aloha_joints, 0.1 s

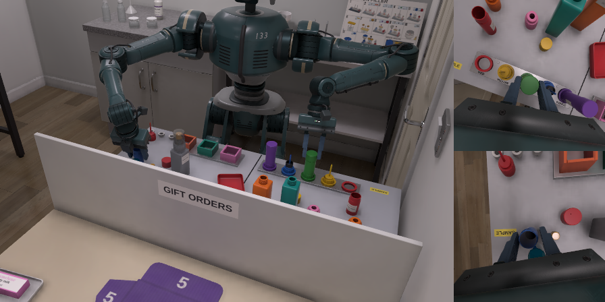R joints 83 40 -93 73 -81 100 -147, 479 -265 39, -37 -1 -93, -2 100 0, 42. L joints 111 74 -118 132 -111 70 63, 406 287 98, 38 1 -93, 2 -100 0, 34. Torso joints 396. Base. Camera 1479 262 795, -81 -18 -56, -24 97 3
[1.940, 1.293, -2.059, 2.305, -1.932, 1.213, 1.096, 0.31, 1.452, 0.692, -1.631, 1.276, -1.414, 1.738, -2.572, 0.38, 0.396, 0.000, 0.000, 0.000]

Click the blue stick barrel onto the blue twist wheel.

[1.938, 1.292, -2.060, 2.302, -1.933, 1.211, 1.096, 0.21, 1.452, 0.691, -1.631, 1.275, -1.414, 1.738, -2.572, 0.19, 0.396, 0.000, 0.000, 0.000]
